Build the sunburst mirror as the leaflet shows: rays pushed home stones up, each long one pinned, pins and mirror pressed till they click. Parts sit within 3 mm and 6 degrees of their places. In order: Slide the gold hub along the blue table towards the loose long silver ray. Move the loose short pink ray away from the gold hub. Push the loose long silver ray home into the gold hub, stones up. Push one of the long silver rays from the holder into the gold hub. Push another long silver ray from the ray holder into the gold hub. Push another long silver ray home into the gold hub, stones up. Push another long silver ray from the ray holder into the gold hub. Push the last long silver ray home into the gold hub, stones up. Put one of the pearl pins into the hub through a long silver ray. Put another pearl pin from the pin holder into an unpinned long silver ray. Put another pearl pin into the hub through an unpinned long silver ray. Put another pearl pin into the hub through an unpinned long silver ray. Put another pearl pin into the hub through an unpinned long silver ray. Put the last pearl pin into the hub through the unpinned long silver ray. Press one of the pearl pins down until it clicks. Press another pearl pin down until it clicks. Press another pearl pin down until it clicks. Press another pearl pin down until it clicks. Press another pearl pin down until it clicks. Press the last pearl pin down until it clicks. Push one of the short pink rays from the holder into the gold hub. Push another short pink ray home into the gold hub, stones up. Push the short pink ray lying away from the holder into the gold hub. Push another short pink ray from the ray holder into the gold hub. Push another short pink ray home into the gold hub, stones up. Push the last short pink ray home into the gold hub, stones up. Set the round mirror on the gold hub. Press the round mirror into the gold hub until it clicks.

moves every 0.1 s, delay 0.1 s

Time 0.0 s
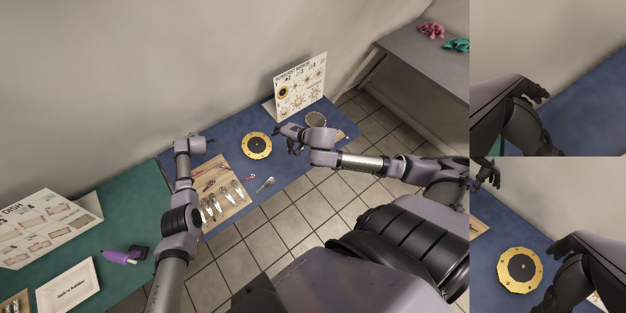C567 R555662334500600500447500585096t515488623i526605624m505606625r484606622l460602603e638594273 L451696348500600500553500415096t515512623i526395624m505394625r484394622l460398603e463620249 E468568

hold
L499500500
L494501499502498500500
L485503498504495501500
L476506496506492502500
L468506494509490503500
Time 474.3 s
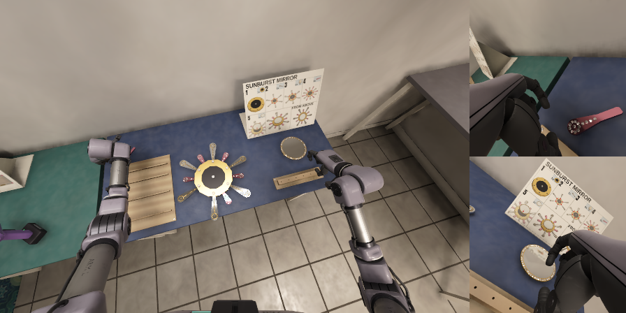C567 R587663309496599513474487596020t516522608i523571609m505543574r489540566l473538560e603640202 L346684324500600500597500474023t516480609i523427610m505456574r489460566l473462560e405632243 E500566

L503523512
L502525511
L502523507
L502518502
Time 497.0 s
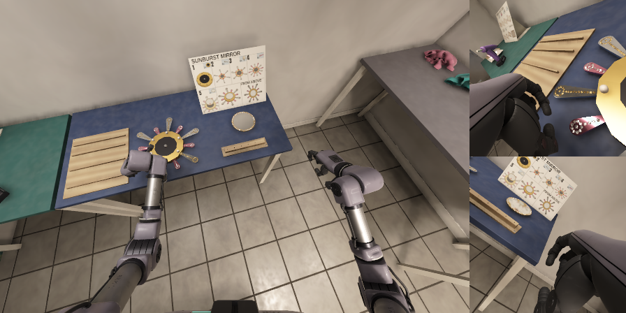C566 R588665310496599513476487596020t516522608i523571609m505543574r489540566l473538560e602641203 L387684312500600500598500481004t516467609i522440610m505457574r489460566l473462560e426650228 E500566

Lt499531515i503466515
Lt500536510i503466508
Lt501529502i503475500
hold
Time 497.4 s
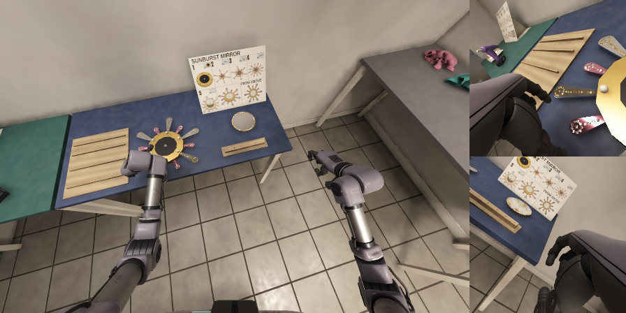C566 R588665310496599513476487596020t516522608i523571609m505543574r489540566l473538560e602641203 L387684312500600500598500481058t514502625i525402626m505457574r489460566l473462560e426650228 E500566

hold
hold
Lt500501500
Rt499498504i500503505
Rt499490511i501512513
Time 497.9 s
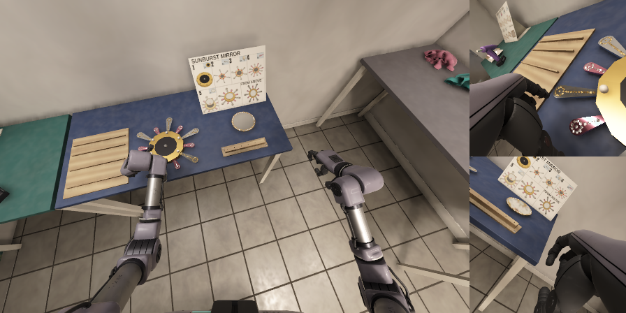C566 R588665310496599513476487596020t516522608i523571610m505543574r489540566l473538560e602641203 L387684312500600500598500481071t515512623i526395625m505457574r489460566l473462560e426650228 E500566

Rt499477515i502525515
Rt500471510i502528508
Rt501478504i502516502
Ri501508499
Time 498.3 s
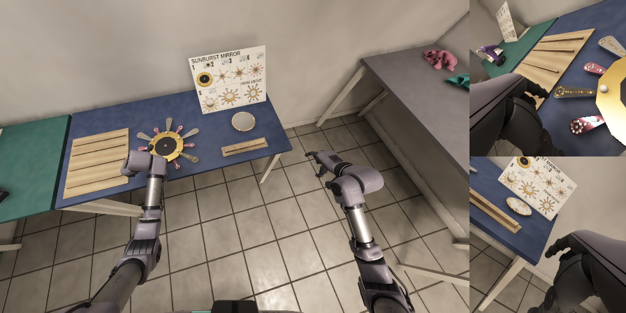C566 R588665310496599513476487596061t515496624i525601625m505543574r489540566l473538560e602641203 L387684312500600500598500481071t515512623i526395625m505457574r489460566l473462560e426650228 E500566

Rt500495499
hold
hold
hold
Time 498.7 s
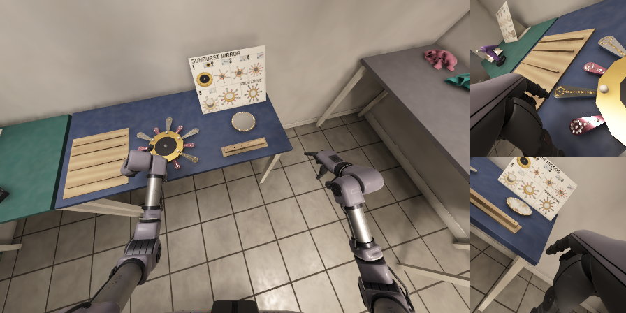C566 R588665310496599513476487596071t515488623i526605624m505543574r489540566l473538560e602641203 L387684312500600500598500481071t515512623i526395625m505457574r489460566l473462560e426650228 E500566

R494502505499501501500t500506502i500498501 L507500505501503498500t500499500i500501500
R487504512498502504500t500510501i500495501 L516501511502507496500t500496501i500504501
R476508523496504507500t500512501i499492501 L529500520504512493500t500493501i499507501
R467511531494506509500t500512500i499491500 L542501527505517490500t500490501i499509501
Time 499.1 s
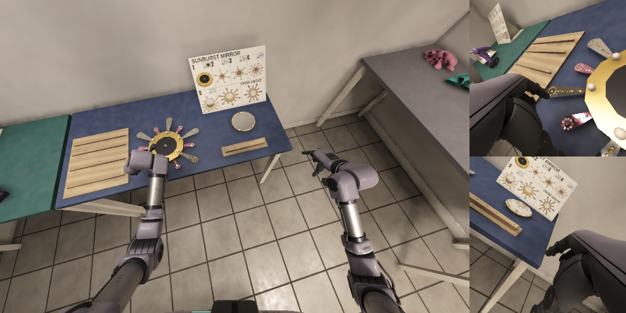C567 R584666314493599511478488597061t515495625i525600626m505543574r489540566l473538560e597644206 L392684316504600502596497474067t515509624i526398625m505457574r489460566l473462560e427650229 E500566

R459512537494507511500t500511500i500494499 L548500532506520489500t500489500i499511500
R455513540494508512500t500511500 L552501535506522488500t500489500i499510500
R455514540494508512500t500511500i500496499 L553502535506522488500t500490500i499510500
R457513539495508512500t500511500i499493500 L552502534506521488500t500489500i499510500
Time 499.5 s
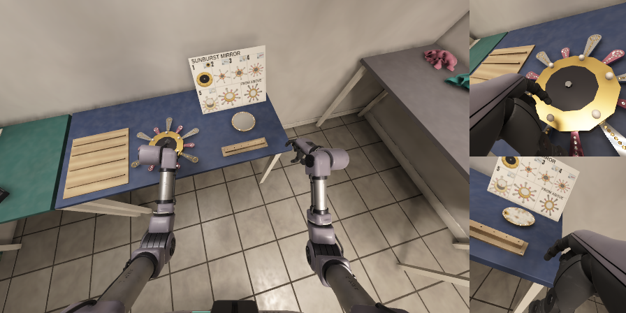C566 R565672330476597503491495599043t515509624i525591626m505543574r489540566l473538560e572650226 L414684330522597506582485445046t515496624i524412626m505457574r489460566l473462560e437650233 E500566

R457514538495508512500t500510500i499490500 L553502533507521488500t500489500i499511500
R457514539496508513500t500508500i499489500 L553501533508521489500t500489500i499510500
R457515539496508513500t500507500i499489500 L554501533509521489500t500491500i499510500
R459514538497508512500t500501500i499490500 L553501532509520490500t500492500i500506500
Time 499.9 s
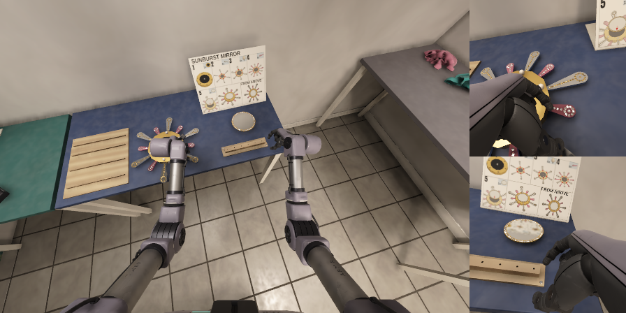C566 R545678347457590499503502600025t515521625i523579626m505543574r489540566l473538560e555646242 L438685344539592505558480421027t515482624i523425626m505457574r489460566l473462560e445647241 E500566

R460514536498508512500t500501500i500495500 L553501532509519490500t500502500
R463513533498508512500t500502500i500495500 L554501532509519490500t500495499i499511498m500500499r500500499l500500499
R474510524498506508500t500507498i499492498l500500499 L552501530509518491500t499500500i500502500m500500499
R485506515499504505500t500501500i500498500l500499500 L549501527509516493500t500499500i500501500m500500501
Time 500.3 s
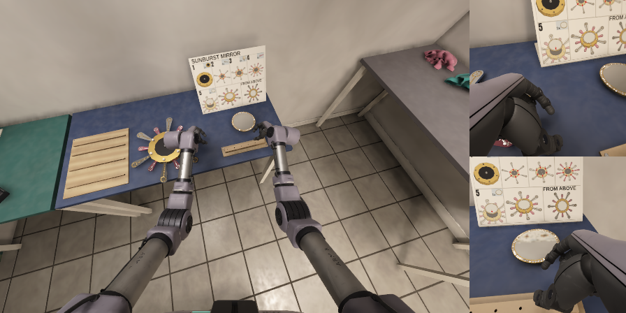C566 R527683362442582500512508599018t515524625i523570626m505543574r489540566l473538560e546636256 L462685358553584503529485406017t515478624i522435625m505456574r489460566l473462559e451641251 E500566

R494504507t500499500i500501500 L538500520507512494500t500499500i501496500m500500501
Ri500502501 L522499512504507496500t500498500i500498500l500500501
L510500505502503498500r500500501
Rl500501500
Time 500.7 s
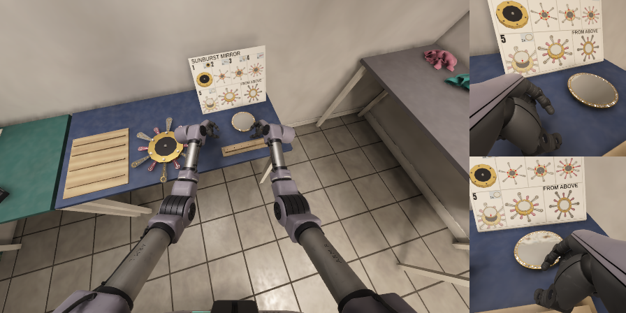C566 R524684365440580501514509599017t515524624i522569626m505543574r489540566l473537560e545633260 L476684366560580501513492401017t515476624i522432625m505457575r489460566l473462559e455633260 E500566

hold
hold
B501500500
B509501496
B524502490
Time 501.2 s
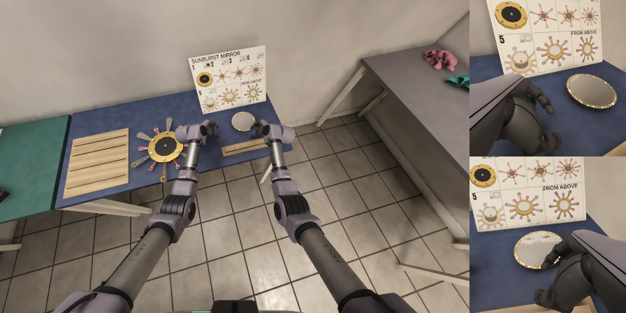C566 R524684365440580502514509599017t515524624i522569626m505543574r489540566l473538560e545633260 L477685366560580501513492401017t515476624i522431626m505457575r489460566l473462560e455633260 E500566

B539503485
R500497505 B549503482
B550503481
B545503482
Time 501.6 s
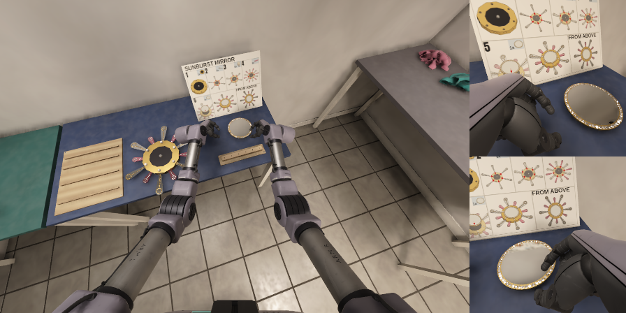C565 R526680373440580502515508598017t515524624i522569626m505543574r489540566l473538560e545629267 L478681374560580501512492401017t515476624i522431626m505457575r489460566l473462560e455630268 E500566

B533502486
B517501493
L500502497500500500500
hold
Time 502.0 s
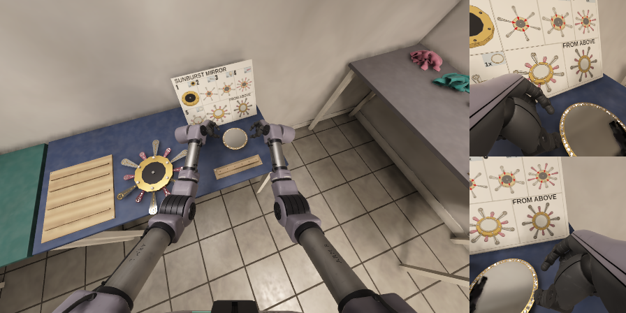C565 R528682369440580501513509599017t515524624i522569626m505543574r489540566l473538560e550631263 L481682369560580502514492401017t515476624i522431626m505457575r489460566l473462560e460631263 E500566

hold
hold
hold
hold
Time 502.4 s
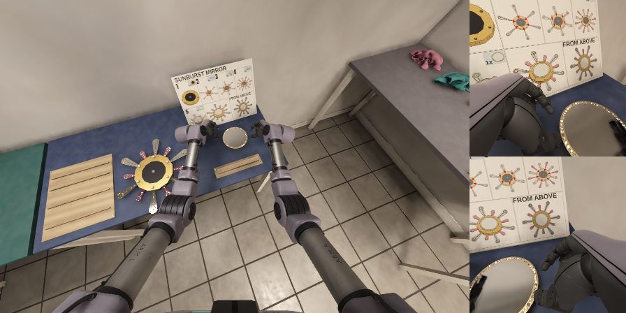C565 R528682369440580501513509599017t515524624i522569626m505543574r489540566l473538560e549631263 L480682369560580502514492401017t515476624i522431626m505457575r489460566l473462560e460631263 E500566

R500508500 L501508500
R500516500 L502516500
R500522499501500500500 L503521500
R499523500 L503521500500501500500
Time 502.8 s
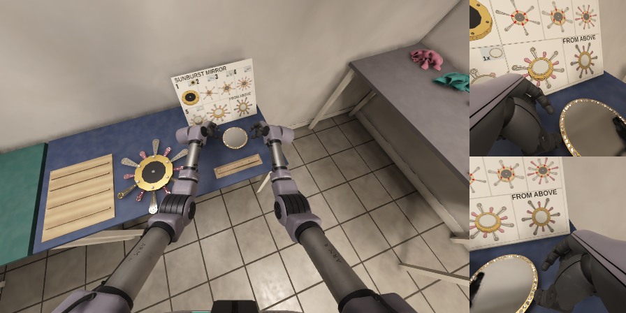C565 R528685368440580501513509599017t515524624i522569626m505543574r489540566l473538560e550630264 L481686369560580502514492401017t515476624i522431626m505457575r489460566l473462560e459630264 E500566

R499520500 L502518500
R499514500 L501514500
R499509500 L501509500
R500503500
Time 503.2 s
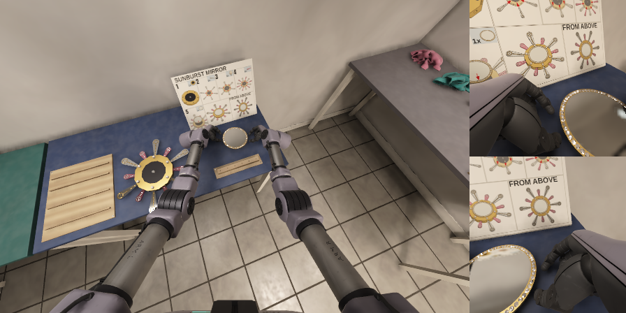C565 R528694368440580502513508599017t515524624i522569626m505543574r489540566l473538560e550628266 L482694368560580502513492401017t515476624i522431626m505457575r489460566l473462560e459627267 E500566

hold
hold
hold
hold
R497499500 L503500500
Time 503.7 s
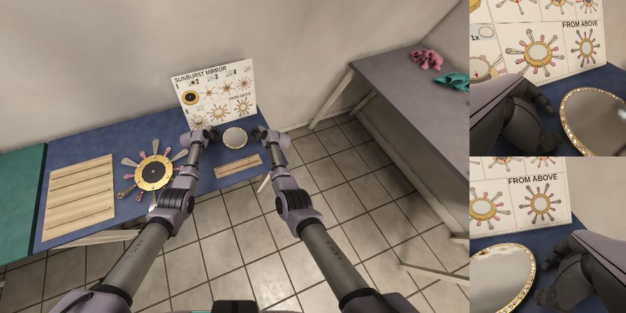C565 R528695368440580502513508599017t515524624i522569626m505543574r489540566l473538560e550627267 L482695369560580502513492401017t515476624i522431626m505457575r489460566l473462560e459627267 E500566

R495499500 L506500500
R494500500 L507500500
R493500500 L507500500
R493500500500501500500 L506499500
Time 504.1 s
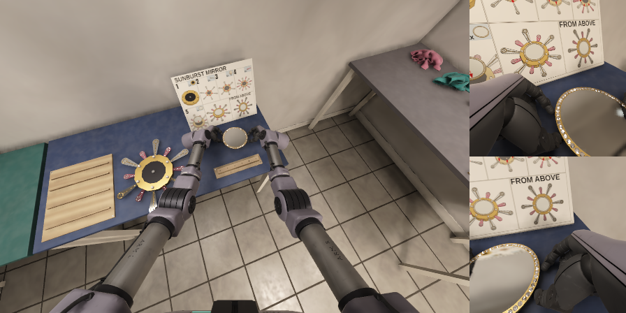C565 R526695368440580502513508599017t515524624i522569626m505543574r489540566l473538560e549627267 L485695368560580501513492401017t515476624i522431626m505457575r489460566l473462560e460626267 E500566

R494500500 L505499500
L505500500
L505500500500500499500i500501500
Lt502500500
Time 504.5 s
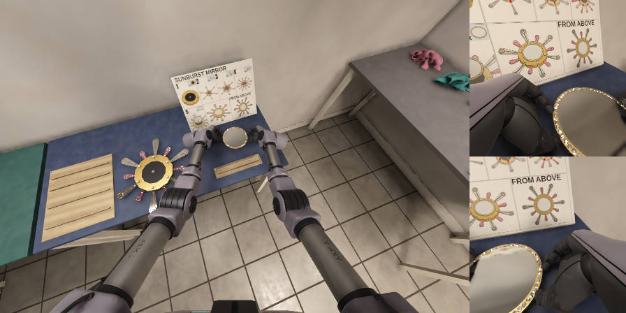C565 R525694369440580503515508599017t514524624i522569626m505543574r489540566l473538560e548627267 L485695369560580502513492401017t514476624i522431626m505457575r489460566l473462560e461626267 E500566

Ri500500499
R495500499
R495497499t502500501 L504497499t503500501
R496492500t502501500i500499500 L504492499
R496488500t502510498i499491498m500500499r500500499l500500498 L504488499i500501500
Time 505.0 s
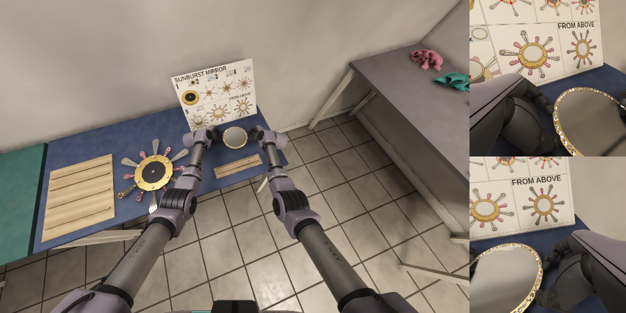C565 R525694368440580503515508599017t514524624i522569625m505543574r489540566l473538560e548628266 L485693369560580502514492401017t514476624i522431626m505457575r489460566l473462560e461627267 E500566

R496483500t503518495i499483495m500500497r500500497 L505484500t504500500
R496480500t503520494i498481494l500500497 L504481500
R496478500t503514496i499485496m500500497r500500497 L504478500
R495482499t502501500i500496499m500500497r500500497l500500498 L504481500t505499500
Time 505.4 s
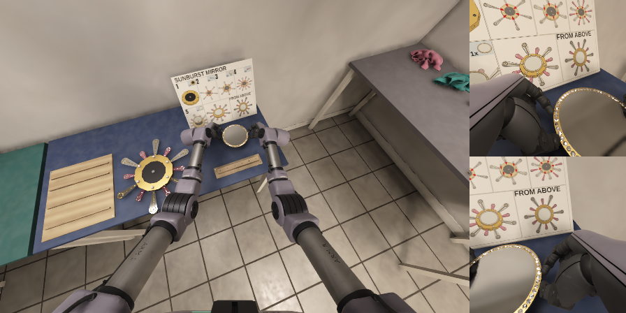C565 R525686369440580503515508599000t514540620i521557622m505544571r489540563l473538557e547630264 L485686368560580502513492401017t513477625i522432626m505457575r489460566l473462560e462629264 E500566

R495487499t501493503i500503502m500500497l500500498 L504485500t506498500
R495493499t501491503i501506502m500500497r500500497l500500498 L504492500
Rt501490503i501507502m500500497l500500498 Lt507498500
R496500499t501490503i501506502m500501498r500501498l500501498 Lt507498500i500499500
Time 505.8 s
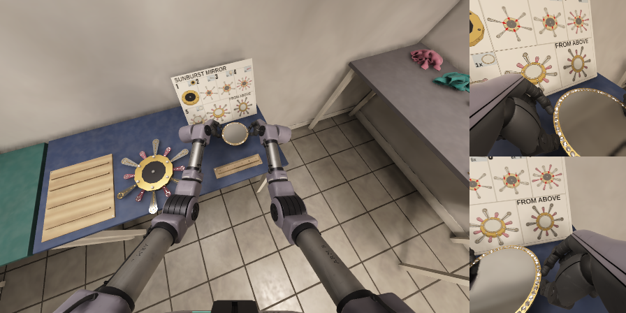C565 R525681369440580503515508599000t514538621i522559623m505544567r489540559l473538555e547631262 L485681368560580502513492401017t513477624i522432626m505457575r489460566l473462560e462630263 E500566

Ri501505502m500501500r500501500l500501499 Lt508497500
Rt501491502i500505502m500500502r500501502l500500501 L505499500 B499500501
Ri500505501m500499503r500500503l500500502 B499500506
Rm500499503r500499503l500500503 Lt508498500i500501500 B498500517
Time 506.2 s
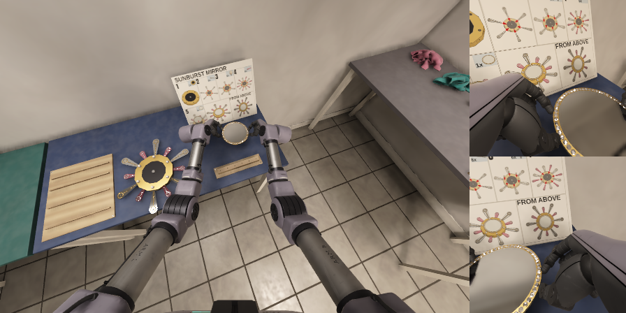C565 R525681369440580503514508599005t514533623i522563625m505544567r488541560l473538554e547631262 L485681368560580502513492401017t514476624i522431626m505457575r489460566l473462560e462630263 E500566

Rm500500503l500500502 B496500530
Rt501493502r500500502l500499502 L503500500 B494500542
Ri500503501m500500502r500500502 B493499551
Li500502500 B492499559
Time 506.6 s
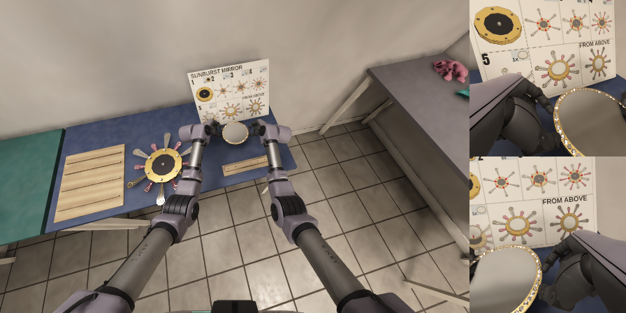C566 R521679368440580501513508599007t513532623i522564624m505544571r489541563l473538557e546629262 L481679367560580503515492401017t515475624i522431626m505457575r489460566l473462560e462629262 E500566

Rl500500501 B491499566
Rt502494501 B490499570
B489499576
Rm500500501 Li500502499 B489499577
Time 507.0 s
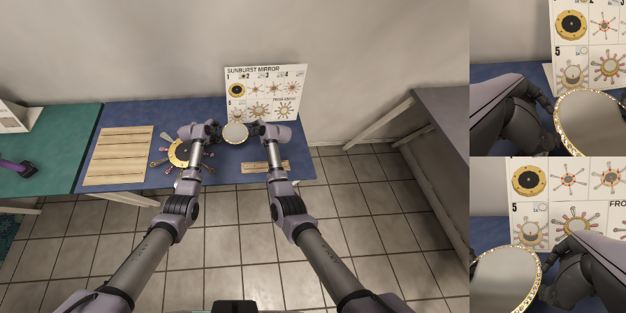C566 R517687368441580501512508599007t513532623i522565625m505543572r489540564l473538558e544637262 L477687367560580503516492402017t515476624i522431626m505457575r489460566l473462560e459637263 E500566

B490499575
Rr500500501 B491499571
B491500567
B492500560
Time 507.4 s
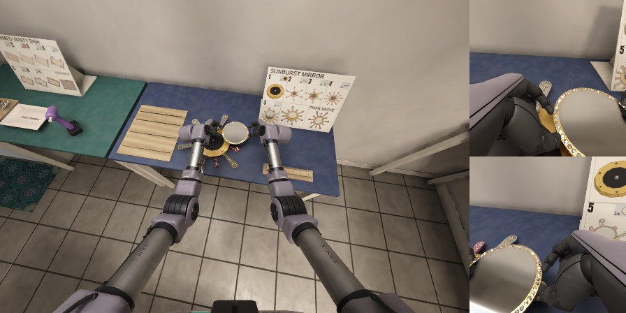C566 R515681366441580501512508599008t513531623i522565625m505543572r489540564l473538558e541631260 L475682365560580503516492402016t515476624i522431625m505457575r489460566l473462560e457631260 E500566

Lt507499500 B493500550
B494499539
B496499530
B498500518
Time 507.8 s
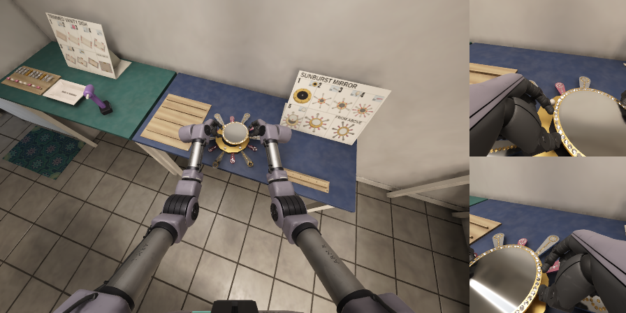C566 R520680370441580503515508599008t513531623i522565625m505543572r489540565l473538558e543630263 L480680370560580501513492401017t515476624i522432625m505457575r489460566l473462560e458629265 E500566

hold
Lt507498500i500501500
hold
hold
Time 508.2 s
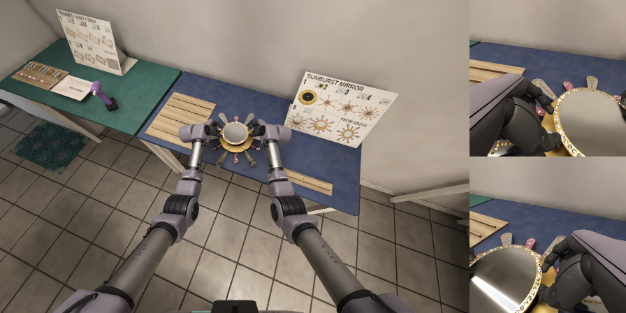C566 R522680370441580503516508598008t513531623i522565625m505543572r489540565l473538558e543630263 L482680370560580501512492401017t515476624i522431625m505457575r489460566l473462560e458629265 E500566

hold
R496505499 L506505500
R497511498 L507510499
R498513498 L507511499
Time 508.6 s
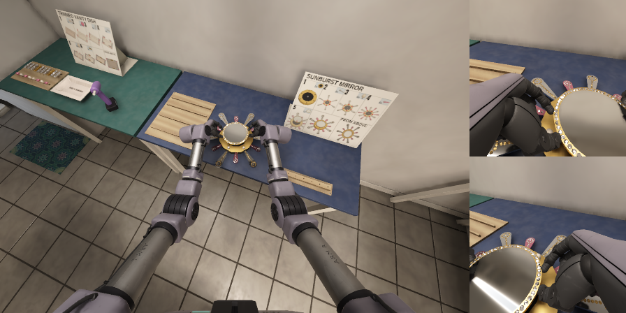C566 R522681370441580503516508598008t513531623i522565625m505543572r489540565l473538558e543630263 L482682370560580501512492401017t515476624i522431625m505457575r489460566l473462560e458629265 E500566

R498512499 L507511499
R497507499 L506507500i500502501
hold
hold
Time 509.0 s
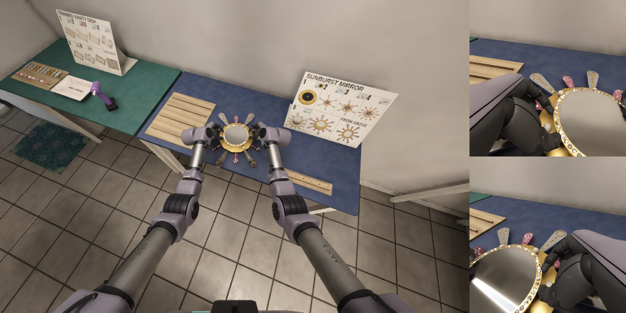C566 R523685369440580503516508598008t513531623i522565625m505543572r489540565l473538558e544630264 L483686370560580501512492401017t515476624i522431626m505457575r489460566l473462560e458629266 E500566

hold
R496501500501500502500 L506499500501499500500i500501499
L507498500501499501500
R497502499501499502500 Lt506498500i500501499
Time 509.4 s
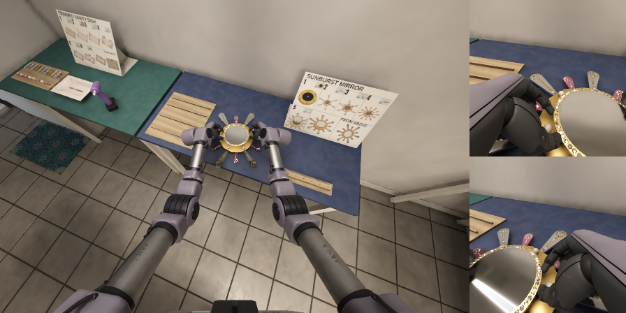C566 R523685370440580504516507598008t513531623i522565625m505543572r489540565l473538558e544630264 L483685370559581502512493401017t515476624i522432626m505457575r489460566l473462560e459629265 E500566

hold
R495501499500500501500
hold
hold
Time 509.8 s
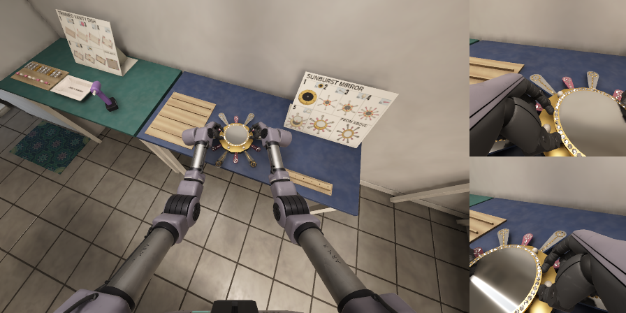C566 R524686370439579505516506599008t513531623i522565625m505543572r489540565l473538558e545630264 L484685370559581502512493401017t515476624i522432626m505457575r489460566l473462560e459629265 E500566

R494501500 L504501501
R494503500 L504503501
R494504500 L504504501
R495504499 L505503500
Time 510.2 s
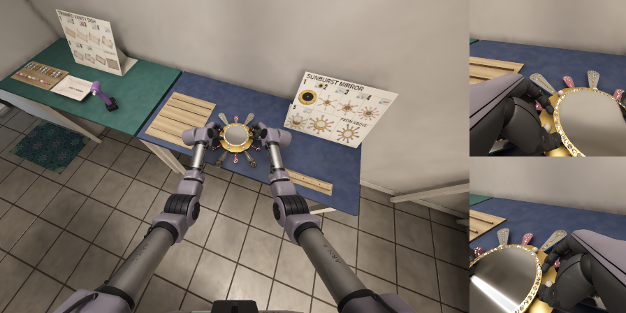C566 R523686370439579505516506599008t513531623i522565625m505543572r489540565l473538558e545630264 L483686370559581502512493401017t515476624i522432626m505457575r489460566l473462560e459629265 E500566

L505501500i500501499
hold
Lt506498500
hold
Lt502495499i500502500m500500499r500500499l500500499
R495501500 L505501501t501490498i499507499m500500497r500500497l500500498
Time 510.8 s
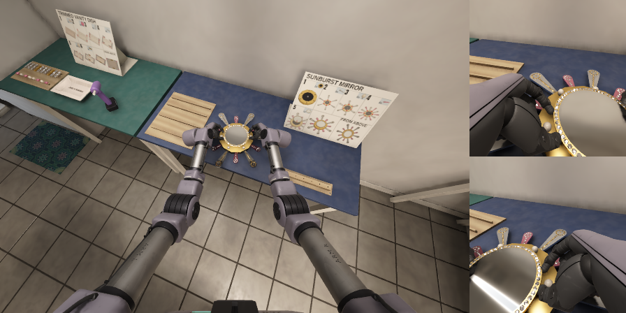C566 R523687370439579505516506599008t513531623i522565625m505543572r489540565l473538558e545630264 L484687370559581502512493401016t515476624i522432625m505457575r489460566l473462560e459629265 E500566

R495502500 L504502501t502485497i499513497l500500497
R495502500 L504502500t503487497m500500497r500500497
R495502500 L504502500t502493499i499509498m500500497r500500497l500500498
R495502499 L504502499t503499500i500505499m500500497r500500497l500500498
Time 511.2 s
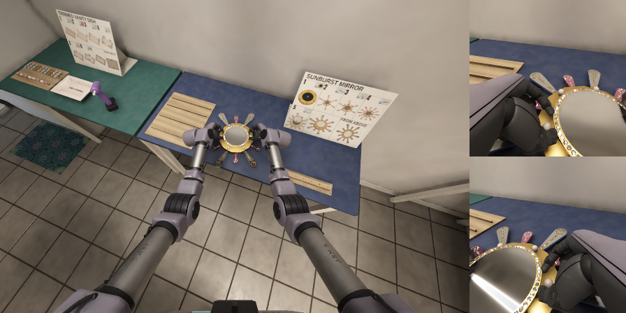C566 R523688370439579505516506599009t513530623i522564625m505543572r489540565l473538558e545629264 L484687370559581502513493401008t513468623i522435625m505456571r489460563l473462557e459628266 E500566

Lt503501500i500503499m500500497r500500497l500500498
Lt503502501i500502500m500500497r500499498l500500498
Lt502502501i500501500l500499499
R495502499 Lt502502501i500501500m500500499r500499500
R499502499t502495502i500504501 L500501499t502503501i500499500m500500502r500500502l500500501
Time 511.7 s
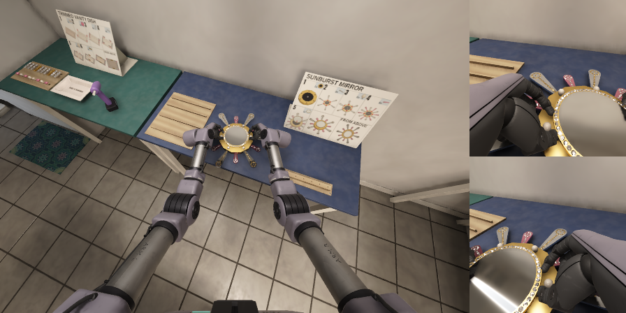C566 R523688370439579504515506599009t513530623i522565625m505543572r489540565l473538558e545629264 L484688370559581502513494401010t513470624i522434625m505456567r488459559l473462554e459628266 E500566

R502501499t502493502i501506501m500500501r500500501l500500501 L497501499t502506500i500496500m500500505r500501505l500501503
R504499498t501492501i500506500m500500502l500500502 L494498499t502508501i500495501m500500506r500501506l500501505
R506494498t500493500 L493493499t501507500i500495500m500500505
R507484500t500496500i500502500 L492484500m500500503
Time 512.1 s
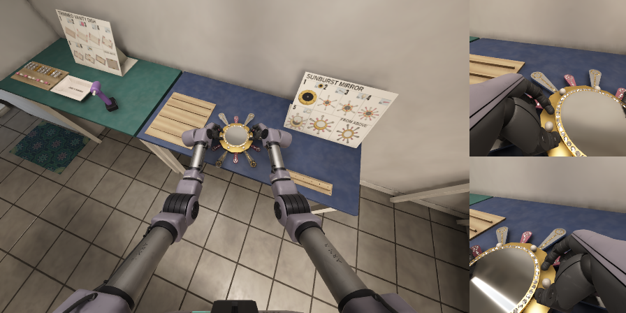C566 R524688369439579504515507599018t515524624i523570626m505543573r489540565l473538559e546630264 L482687370559581502513493401017t514475624i522431625m505457571r489460564l473463557e458629266 E500566

R508477501 L493477501i500499500
R506480500 L494480500
R504485500 L496485500
R502492500t500501500 L498492500
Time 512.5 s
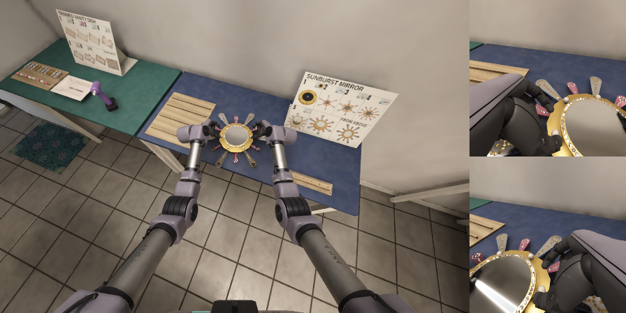C566 R527680369439579504515506599023t515520624i523572626m505543574r489540565l473538560e547631262 L479679370559581502513493401022t515479624i523428626m505457574r489460566l473463559e457630264 E500566

hold
hold
hold
Rt501500500
Rt515506500i501511501m500500505r500499502
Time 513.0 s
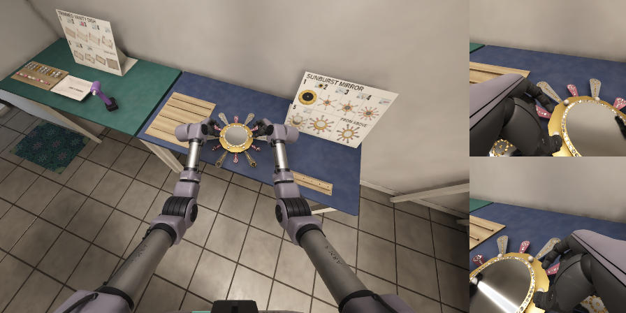C566 R528678369439579504515507599022t515521624i523572626m505543574r489540565l473538560e547632262 L479677370559581502513493401022t515479624i523428626m505457574r489460566l473463559e457631264 E500566

Rt541526492i503533496m500511531r500499516l500499506
Rt550547477i505552486m500554550r499525548l499508528
Rt534561461i506552476m500597528r494577547l492544543
Rt503558458i504537476m500596493r492597516l484580520
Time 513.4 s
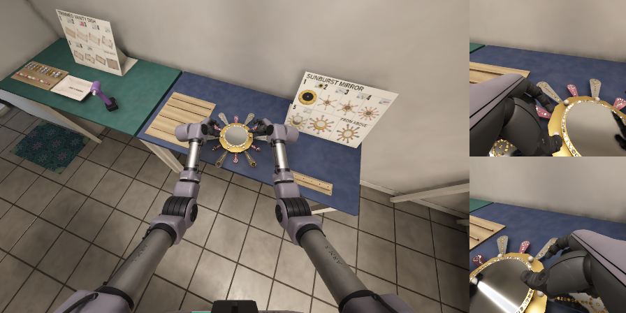C566 R528678369439579504515507599022t556544617i526605622m505557610r489541588l473537570e547631262 L479677370559581502513493401022t515479624i523428626m505457574r489460566l473463559e457631264 E500566

Rt483539472i502517485r493574486l485570499
Rt490514490i500504496m500511492l492537485
Rt496500502i499492508m500493506r499510491
Rt498486510i496462526m500453521r502482511l501497502
